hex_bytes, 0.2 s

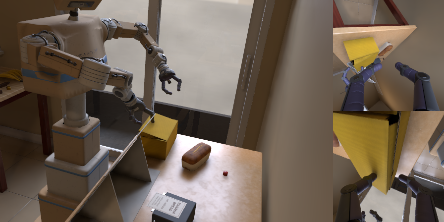R -45 653 1256, 43 82 37, -90 37 24, 50, tips 0 -35 146, 0 31 146. L 90 574 1487, 39 45 -81, 88 -43 19, 30, tips 0 24 146, 0 -23 147. Base. Camera 1628, 4 42 90, 100 -8 0

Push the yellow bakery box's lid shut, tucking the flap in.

8238958517E17FC8139498007C780C8008608177FF7FD7FC800800800C36800800800800800800800800800
